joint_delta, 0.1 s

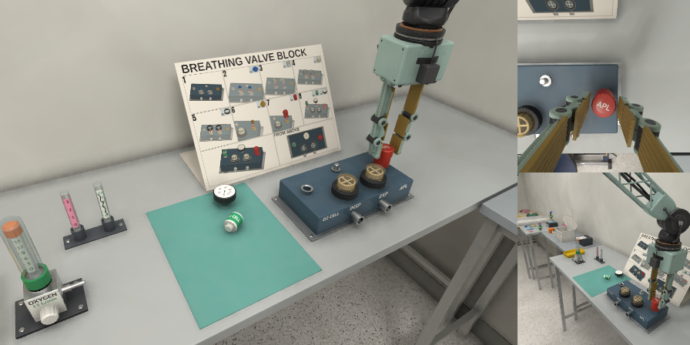R joints 31 49 78 0 53 -23, 817 -480 110, 0 0 -100, -15 -99 0, 49. Torso joints 145. Base. Camera 367 147 512, 70 -43 -57, -50 -86 4

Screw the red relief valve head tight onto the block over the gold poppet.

R500500499500501375500 B500500500
